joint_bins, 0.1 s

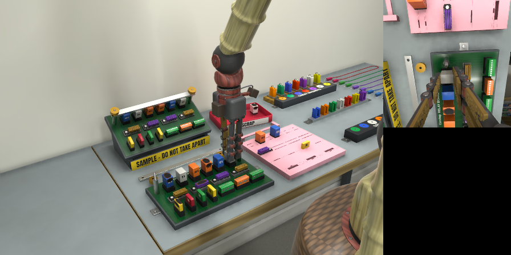R joints 1 9 39 99 0 33 -89, 521 -12 63, 0 0 -100, -100 3 0, 26. Torso joints 258. Base. Camera -160 514 589, 77 -45 -46, -53 -84 -6

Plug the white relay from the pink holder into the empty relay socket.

128 127 128 129 128 127 128 70 128 128 128 128
